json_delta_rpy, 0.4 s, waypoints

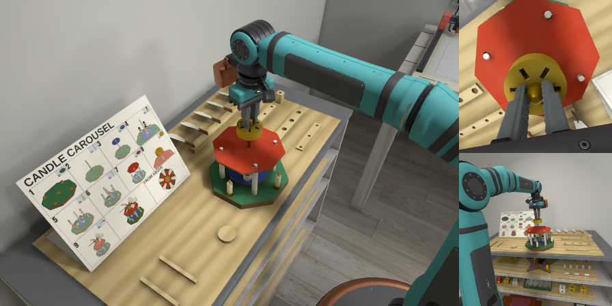R 622 -150 241, 0 0 -100, 41 91 -1, 16. Base. Camera 323 521 834, 34 -63 -70, -88 -48 0

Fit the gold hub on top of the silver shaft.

{"arm": {"position": {"x": 0.0, "y": 0.0, "z": -12.0}, "grip": 0.00}}
